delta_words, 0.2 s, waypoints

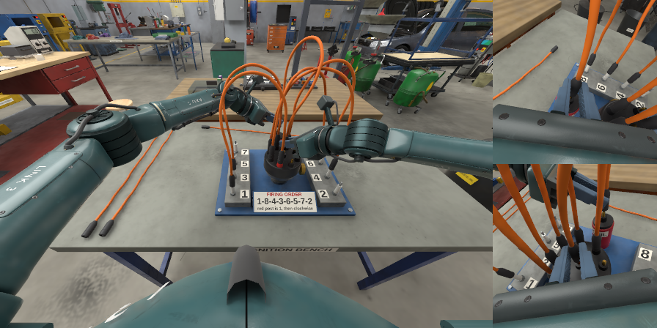R 120 286 402, -49 53 70, 82 -1 58, 15. L 111 283 532, 84 50 23, 26 0 -97, 15. Base. Head 0 43. Camera 462, 0 68 73, 100 0 0

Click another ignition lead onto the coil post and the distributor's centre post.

R down 2 close 15 L down 2 tipaway 0 close 15 B500500500 E500500
